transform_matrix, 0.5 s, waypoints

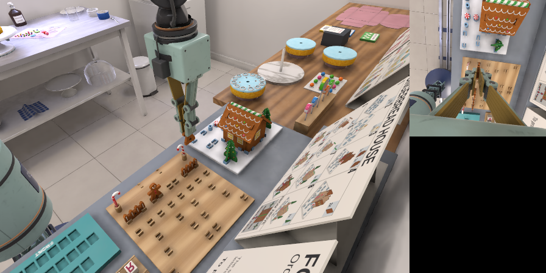R 506 -484 1071, -1 0 -100, -1 -100 0, 7. Base. Camera 178 -880 1494, 52 53 -67, 67 -74 -6
matrix: 1.000 -0.009 -0.011 0.506 -0.009 -1.000 -0.003 -0.484 -0.011 0.003 -1.000 1.071; gripper: 0.007
base: 0.000 0.000 0.000

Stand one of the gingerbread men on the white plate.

matrix: 1.000 0.007 -0.003 0.698 0.007 -1.000 0.003 -0.474 -0.003 -0.003 -1.000 1.108
